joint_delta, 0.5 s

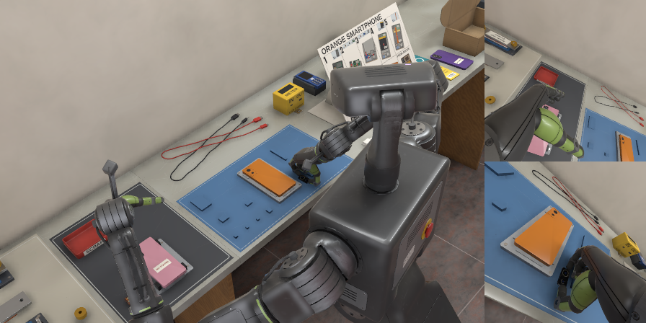R joints 80 76 -113 133 24 -63 90, 379 -295 -4, 0 0 -100, 98 -17 0, 20, tips 17 22 107, 17 71 108, 6 44 74, -10 40 66, -21 39 60. L joints 47 41 -17 103 69 -86 78, 541 191 229, 3 -83 -56, -88 -29 38, 96, tips 15 12 123, 21 -106 124, 4 -106 125, -13 -107 122, -28 -104 102. Torso joints 435. Base. Camera -269 730 1148, 49 -57 -66, -80 -60 -8

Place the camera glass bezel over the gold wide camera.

R508505506506516495488485t499502499i501495499m501500494r500500496l501501495 B500500500
